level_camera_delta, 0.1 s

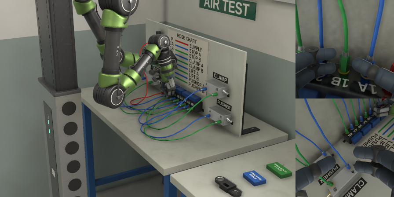R 109 664 1991, 23 75 62, -19 -59 78, 24, tips 0 -21 129, 12 20 130, -12 20 130. L 106 884 2379, 11 98 -19, -42 22 88, 21, tips 0 19 128, 12 -19 131, -12 -19 130. Base. Camera 1776, 0 35 94, 100 1 0

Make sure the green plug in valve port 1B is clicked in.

R500500500500500500499t500499500i500501500m500500500 L500506500500500500502t500503502i500500500m500500500 B500500500
